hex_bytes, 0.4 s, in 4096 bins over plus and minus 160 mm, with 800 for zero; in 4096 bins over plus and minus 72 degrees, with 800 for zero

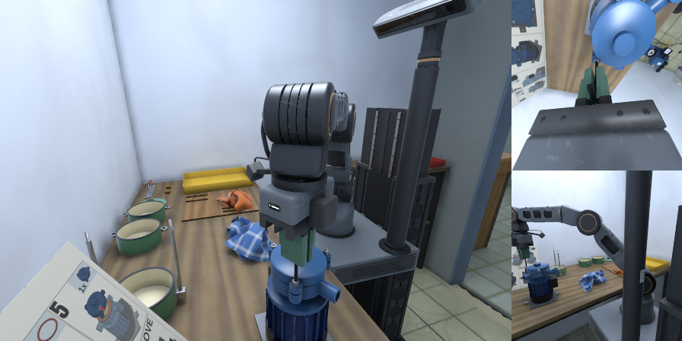R 53 207 276, 1 100 0, 71 0 71, 5. Base. Camera 445, -1 30 95, 100 2 0

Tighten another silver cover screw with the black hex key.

8007FA7B68047FEA81FAA800800800
